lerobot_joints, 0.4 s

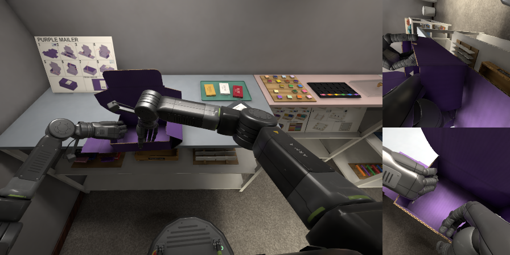R joints 75 0 -80 79 62 -77 79, 439 166 847, -43 27 -86, 90 12 -42, 14, tips 16 32 125, 23 60 125, 5 62 125, -12 61 122, -28 59 109. L joints 27 45 -18 89 88 -62 -113, 540 284 805, 70 -10 -71, 20 98 6, 0, tips 17 -40 124, 26 -54 126, 4 -51 124, -12 -51 120, -27 -50 109. Torso joints 257. Base. Head -5 47. Camera 103 -7 1341, 63 -6 -77, -8 -100 1
{"right_j1.pos": 75.0, "right_j2.pos": -0.4, "right_j3.pos": -79.9, "right_j4.pos": 78.6, "right_j5.pos": 62.0, "right_j6.pos": -76.9, "right_j7.pos": 78.7, "right_grip.pos": 14, "right_thumb_x.pos": 15.8, "right_thumb_y.pos": 32.1, "right_thumb_z.pos": 124.6, "right_index_x.pos": 23.2, "right_index_y.pos": 59.5, "right_index_z.pos": 125.2, "right_middle_x.pos": 5.2, "right_middle_y.pos": 62.0, "right_middle_z.pos": 125.5, "right_ring_x.pos": -12.0, "right_ring_y.pos": 61.0, "right_ring_z.pos": 121.7, "right_little_x.pos": -28.1, "right_little_y.pos": 58.8, "right_little_z.pos": 109.1, "left_j1.pos": 27.2, "left_j2.pos": 45.2, "left_j3.pos": -18.2, "left_j4.pos": 88.9, "left_j5.pos": 88.0, "left_j6.pos": -62.4, "left_j7.pos": -113.2, "left_grip.pos": 0, "left_thumb_x.pos": 17.0, "left_thumb_y.pos": -40.2, "left_thumb_z.pos": 124.3, "left_index_x.pos": 26.2, "left_index_y.pos": -53.6, "left_index_z.pos": 125.7, "left_middle_x.pos": 3.6, "left_middle_y.pos": -51.0, "left_middle_z.pos": 124.2, "left_ring_x.pos": -11.6, "left_ring_y.pos": -50.9, "left_ring_z.pos": 120.2, "left_little_x.pos": -27.1, "left_little_y.pos": -50.1, "left_little_z.pos": 108.9, "t1.pos": 256.6, "forward.pos": 0.0, "left.pos": 0.0, "turn_left.pos": 0.0, "pan.pos": -4.7, "tilt.pos": 46.6}

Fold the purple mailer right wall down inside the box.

{"right_j1.pos": 75.1, "right_j2.pos": -0.5, "right_j3.pos": -80.0, "right_j4.pos": 79.0, "right_j5.pos": 61.4, "right_j6.pos": -77.0, "right_j7.pos": 79.2, "right_grip.pos": 21, "right_thumb_x.pos": 15.6, "right_thumb_y.pos": 28.9, "right_thumb_z.pos": 124.6, "right_index_x.pos": 21.0, "right_index_y.pos": 63.7, "right_index_z.pos": 125.6, "right_middle_x.pos": 4.5, "right_middle_y.pos": 63.6, "right_middle_z.pos": 125.0, "right_ring_x.pos": -12.0, "right_ring_y.pos": 65.0, "right_ring_z.pos": 121.7, "right_little_x.pos": -27.7, "right_little_y.pos": 66.1, "right_little_z.pos": 109.1, "left_j1.pos": 26.3, "left_j2.pos": 44.6, "left_j3.pos": -18.3, "left_j4.pos": 87.4, "left_j5.pos": 87.6, "left_j6.pos": -61.4, "left_j7.pos": -116.4, "left_grip.pos": 0, "left_thumb_x.pos": 19.3, "left_thumb_y.pos": -71.4, "left_thumb_z.pos": 108.3, "left_index_x.pos": 19.2, "left_index_y.pos": -35.5, "left_index_z.pos": 116.9, "left_middle_x.pos": 4.4, "left_middle_y.pos": -46.1, "left_middle_z.pos": 121.1, "left_ring_x.pos": -11.7, "left_ring_y.pos": -51.5, "left_ring_z.pos": 120.2, "left_little_x.pos": -27.4, "left_little_y.pos": -50.7, "left_little_z.pos": 108.5, "t1.pos": 255.9, "forward.pos": 0.0, "left.pos": 0.0, "turn_left.pos": 0.0, "pan.pos": -4.7, "tilt.pos": 46.6}
